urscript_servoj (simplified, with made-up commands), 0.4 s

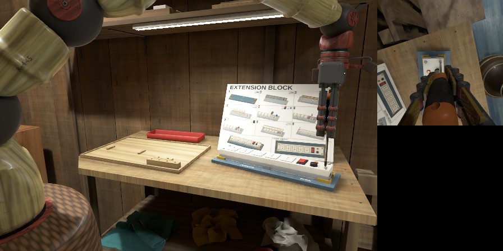R joints 29 44 12 51 0 73 -122, 711 -375 963, 0 0 -100, -100 -6 0, 27. Torso joints 140. Base. Camera -48 -530 1130, 74 64 -21, 65 -76 -2
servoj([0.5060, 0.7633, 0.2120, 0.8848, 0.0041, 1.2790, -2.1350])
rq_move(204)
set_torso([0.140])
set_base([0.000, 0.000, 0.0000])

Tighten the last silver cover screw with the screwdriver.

servoj([0.5074, 0.7709, 0.2160, 0.8827, 0.0041, 1.2647, -1.4991])
rq_move(255)
